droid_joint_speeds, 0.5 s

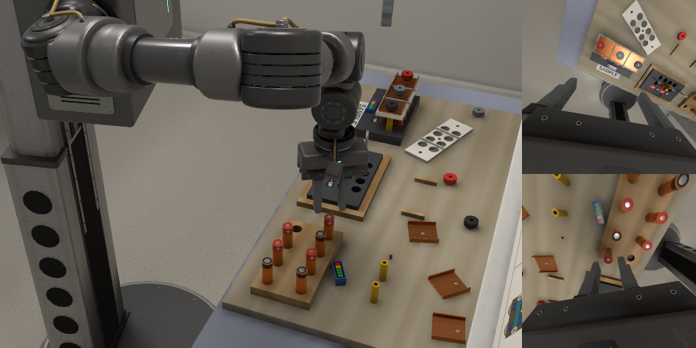R joints 105 25 -117 113 -67 5 68, 475 -189 114, -1 0 -100, -95 -30 1, 32. L joints 125 30 -121 96 -75 28 152, 547 270 277, 0 0 -100, 0 -100 0, 110. Torso joints 745. Base. Camera 526 -1225 949, -13 79 -60, 99 16 -1

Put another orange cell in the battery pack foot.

[-0.06, -0.01, -0.02, -0.04, 0.02, -0.05, -0.02, 0.71, 0.00, 0.00, 0.00, -0.01, 0.00, 0.00, 0.00, 0.00, 0.000, 0.000, 0.000, 0.000]
